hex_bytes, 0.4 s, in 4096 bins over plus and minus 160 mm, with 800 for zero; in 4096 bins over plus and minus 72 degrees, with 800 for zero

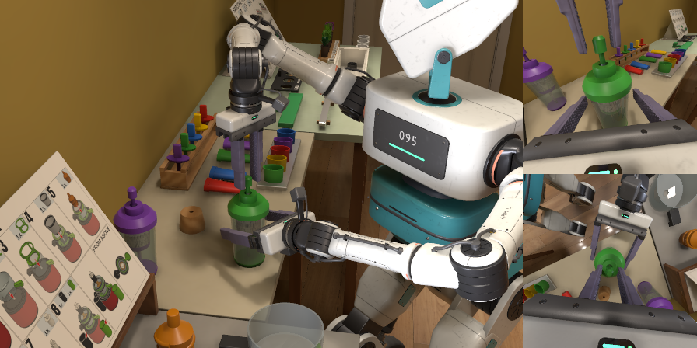R -35 691 1221, 0 100 0, -69 0 -73, 36. L -37 809 1225, -58 34 74, 78 0 62, 109. Base. Camera 1663, 0 49 87, 100 1 0

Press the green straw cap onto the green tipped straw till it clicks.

7F88026B9800800800B717FD80365A800800800270800800800
